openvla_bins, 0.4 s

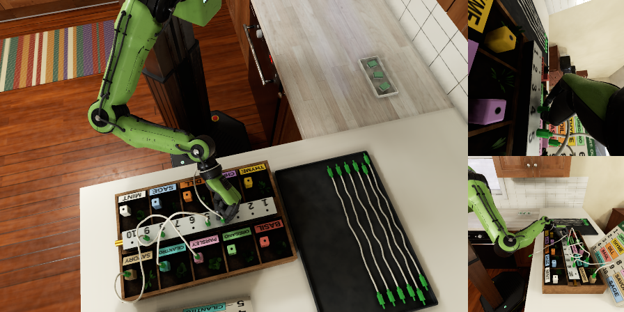R -33 183 906, -22 89 39, 90 34 -27, 1, tips 13 37 124, 16 61 125, 7 45 63, -10 43 56. Base. Camera 1934, -2 -43 -90

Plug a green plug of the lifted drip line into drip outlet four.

128 128 128 128 128 128 38 129 119 129 128 136 128 128 127 130 128 127 131 128 128 128
